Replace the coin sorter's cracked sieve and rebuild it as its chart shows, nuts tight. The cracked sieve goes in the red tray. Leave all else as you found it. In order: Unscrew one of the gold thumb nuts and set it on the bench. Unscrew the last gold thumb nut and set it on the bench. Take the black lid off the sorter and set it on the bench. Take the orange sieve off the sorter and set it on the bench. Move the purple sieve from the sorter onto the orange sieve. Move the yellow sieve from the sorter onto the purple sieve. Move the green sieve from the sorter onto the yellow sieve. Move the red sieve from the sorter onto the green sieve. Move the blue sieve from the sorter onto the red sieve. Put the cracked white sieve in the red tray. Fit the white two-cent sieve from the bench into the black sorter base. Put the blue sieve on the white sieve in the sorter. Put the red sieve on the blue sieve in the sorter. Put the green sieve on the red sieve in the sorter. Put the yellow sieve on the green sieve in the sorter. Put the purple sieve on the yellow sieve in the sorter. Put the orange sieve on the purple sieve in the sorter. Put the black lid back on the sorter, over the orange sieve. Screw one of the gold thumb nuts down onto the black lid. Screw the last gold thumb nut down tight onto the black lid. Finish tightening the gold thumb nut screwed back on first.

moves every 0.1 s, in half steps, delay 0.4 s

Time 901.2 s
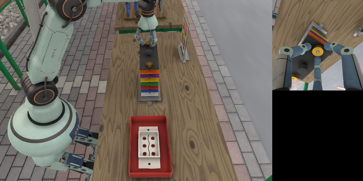C547 R510646469500600500598500519038t500473646i524513646m477513646e441568417

R500500500500388500500
R500500500500388500500
R500500500500386500500
R500500500500390500500
R500500500500390500500
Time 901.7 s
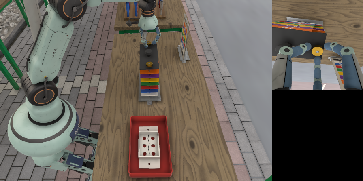C547 R510646468500600500532500595038t500473646i524513646m477513646e441568417

R500500500500390500500
R500500500500388500500
R500500500500388500500
R500500500500386500500
R500500500500388500500
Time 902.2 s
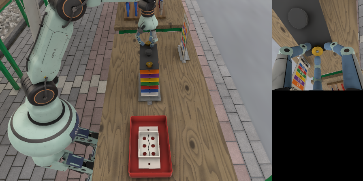C547 R510646468500600500434500575038t500473646i524513646m477513646e441568417

R500500500500396500500
R500500500499434498500
hold
R500500500500498500500
hold
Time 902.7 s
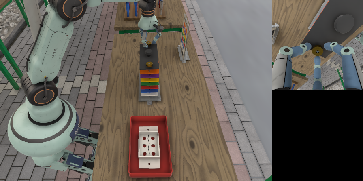C547 R510646468500600500402500480038t500473646i524513646m477513646e442568417

Rt500504500i495498500m504498500
R500500500500502500500t500511500i490495500m510495500
R500500500500504500500i491495500
Rt500502500i497498499m504498499
R500500500500504500500t500502498i494496496m505497496
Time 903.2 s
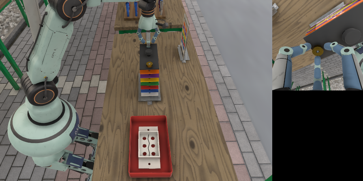C547 R511646468500600500412500453038t500473646i524513646m477513646e441568417

R500502500500504500500t500505496i490494494m508495494
R500500500500512500500
R500498500500548500500
R500498500500588500500m507495497
R500498500500608500500i491496496
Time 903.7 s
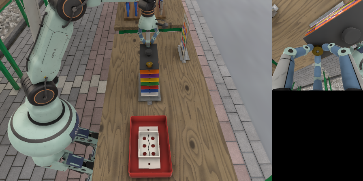C547 R511646468500600500411500455026t500479646i518511647m482510646e441568417

R500498500500612500500t500506497i490495495m508494496
R500498500500614500500
R500498500500612500500
R500498500500610500500t500506498
R500498500500610500500
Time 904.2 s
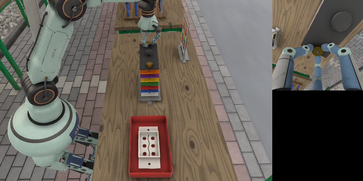C547 R510646468500600500400500509024t500480645i518510646m483510645e441568417

R500498500500612500500
R499498498500612500500
R499498498499612498500
R500498500499612498500
R500498500500612500500
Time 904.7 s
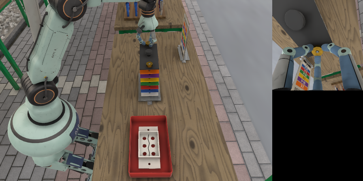C547 R510646469500600500458500591024t500480645i518510646m483510645e442568417

R499498498502612499500
R499498498502612499500
R498498501500610500500
R498498501500612500500m508493496
R498498501500610500500
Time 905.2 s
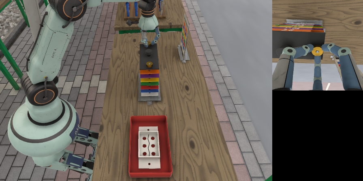C547 R511646468500600500558500582024t500480645i517510645m483510645e442568418

R498498501502610499500
R500498500502614499500
R498498501500612500500
R498498501500612500500
R498498501500610500500
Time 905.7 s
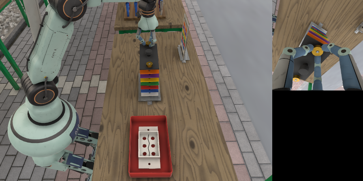C547 R511646468500600500600500491024t500480645i517510645m483510646e442568418

R498498501500610500500
R500498500500612500500
R500498500499612498500
R499498502499612498500
R499498502500604500500
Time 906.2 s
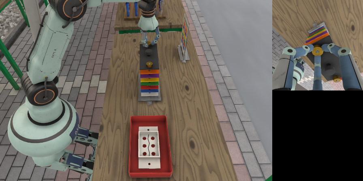C547 R511646468500600500542500409024t500480645i517510645m483510646e442568417

R500498500500566500500
R500498500500524500500
hold
Rt500505498i492496497m506494497
hold
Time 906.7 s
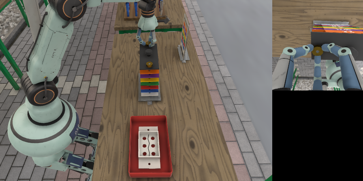C547 R510646468500600500444500417024t500480645i518510646m483510645e442568417

Rt500504499i494497498m504495498
hold
R501498502t500504498m504495497
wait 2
Rt500505498i493496497m506494497
Ri491495496m507493496
Rt500503499i496497498m504497498
R500498500500498500500t500499500i501500500m499500500
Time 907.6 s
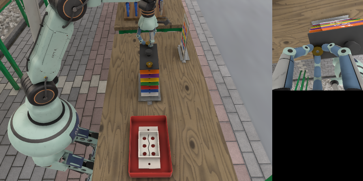C547 R510646468500600500436500423024t500480645i518511646m482510646e442568418

R500498500500472500500t500498500i502501500m498501500
R500498500500428500500t500496500i504502500m496502500
R500498500500400500500
R500500500500390500500
R500502500500388500500t500498500i502501500m498502500
R500502500500388500500t500498501m498502501
R500500500500388500500t500498501i502501500
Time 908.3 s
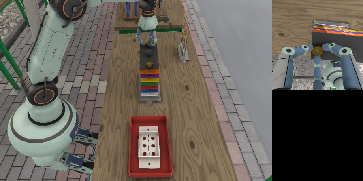C547 R511646468500600500467500406031t500477646i520512646m480511646e442568418

R500500500500386500500
R500500500501390502500t500499500
R500500500499390502500
R500500500498388501500
R500500500500388500500
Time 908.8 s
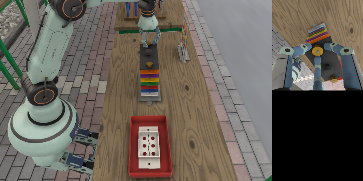C547 R511646468501600500566500424037t500473646i523513646m477514647e441568417

R500500500500388500500
R500500500500390500500
R500500500500388500500
R500500500500388500500
R500500500500388500500
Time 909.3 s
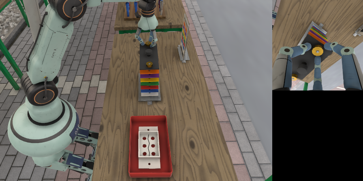C547 R510646468500600500598500519038t500473646i524514646m477514647e442568417

R500500500498390501500
R500500500498388501500
R500500500500386500500
R500500500500388500500
R500500500500388500500
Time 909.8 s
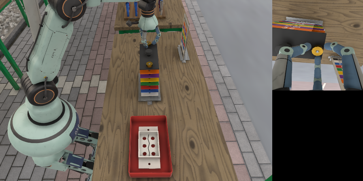C547 R511646468500600500533500594038t500473646i524514646m477514647e441568417

R500500500498388501500
R500500500498386501500
R500500500500388500500
R500500500500388500500
R500500500500390500500
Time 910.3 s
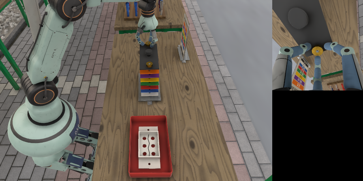C547 R511646468500600500434500575038t500473646i524514646m477514647e441568417

R500500500500388500500
R500500500500412500500
R500500500500458500500
hold
hold
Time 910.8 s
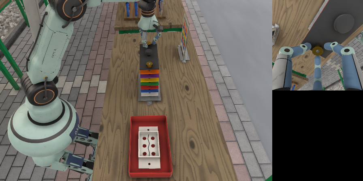C547 R511646468500600500402500480038t500473646i524514646m477514647e441568417

hold
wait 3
R500502500
hold
hold
hold
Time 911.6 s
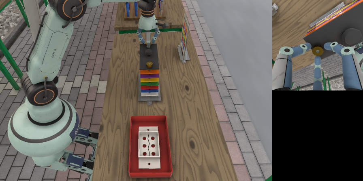C547 R511646468500600500412500453038t500473646i524514646m477514647e441568417

Rt500511500i490494500m509494500
R500500500500502500500
R500500500500504500500t500501500i498499500m502498499
R499500498500504500500t500503498i496498497m505497497
R498500499500504500500t500507496i491495494m510495494
R500500500500512500500t500510496i489494495m512494495
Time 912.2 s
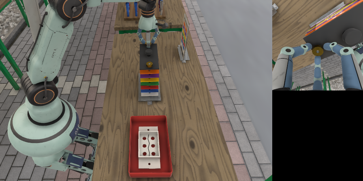C547 R511646468500600500412500453029t500478647i520512647m480511647e441568417

R500498500500550500500t500507497i492496497m509496496
R500498500500590500500t500507497m508495496
R500498500500608500500i491496496
R499498498500612500500t500508496i490495495m509493495
R499498498500610500500
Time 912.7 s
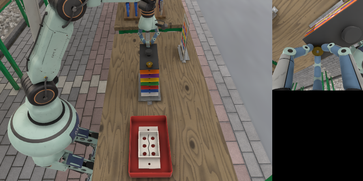C547 R511646468500600500407500462024t500479646i518510645m483510646e441568417

R500498500500610500500
R500498500500614500500
R498498501500612500500
R498498501500612500500
R500498500500610500500
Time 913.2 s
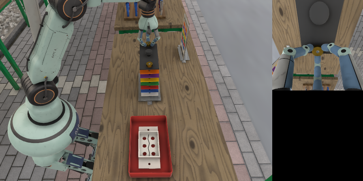C547 R511646468500600500419500558024t500479646i518509645m483510646e442568417

R500498500500612500500
R498498501499610498500
R498498501499612498500
R498498501502612499500
R500498500502612499500
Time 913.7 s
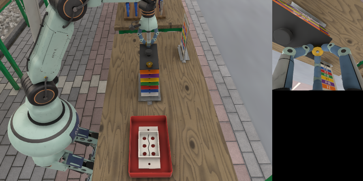C547 R511646468500600500509500600024t500479646i518509645m483509646e442568418

R500498500500612500500
R498498501500612500500
R498498501500612500500
R500498500500612500500
R500498500502612499500
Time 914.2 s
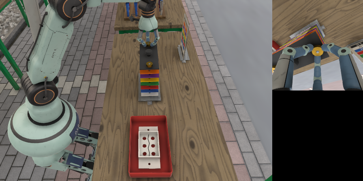C547 R511646468500600500591500541024t500479646i517509645m483509646e441568417

R500498500502610499500
R500498500500610500500
R500498500500610500500
R500498500499612498500i491495496m509492495
R500498500500612500500
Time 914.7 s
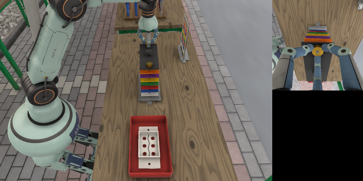C547 R510646468500600500581500442024t500479645i517509645m483510646e442568417

R500498500500612500500
R500498500500610500500
R500498500500602500500
R500498500500564500500
R500498500499524498500
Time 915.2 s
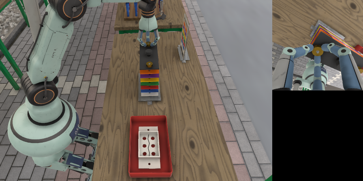C547 R511647468500600500490500400024t500479645i518509645m483509646e442568417

hold
R500498500500500500500
Rt500506498i493496497m507495497
R500498500500498500500t500502499i498499499m502498499
R500498500500490500500t500499500i501501500m499500500
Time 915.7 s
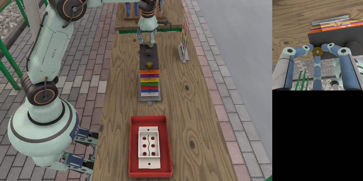C547 R510647468500600500436500423024t500479645i517509645m483509646e442568417

R500498500500452500500t500497500i503502500m497502500
R500500500500410500500t500496500i503502500m497502500
R500500500500392500500t500497500i503501500
R500500500500388500500i502501500m498502500
R500500500500390500500t500499500i502501500m498502500
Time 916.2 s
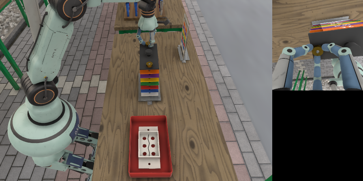C547 R511646468500600500442500418027t500478646i519510646m481509646e442568417

R500500500500388500500t500498500m498502500
R500500500498390501500t500498501i502501501
R500500500498388501500
R500500500501388502500i501501501
R500500500501388502500m499501500
